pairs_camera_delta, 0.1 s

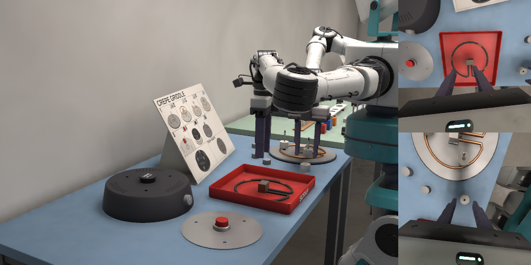R 369 69 1484, 1 97 26, 90 11 -43, 50. L 185 53 1258, 0 97 24, 39 -22 89, 52. Base. Camera 502, 0 -97 -25

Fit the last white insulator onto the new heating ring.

R: position x=+0 y=+12 z=+3 rotation rx=-0.3 ry=-0.1 rz=+0.4 | L: position x=+0 y=+0 z=+0 | base forward=+0 left=+0 turn_left=+0.0
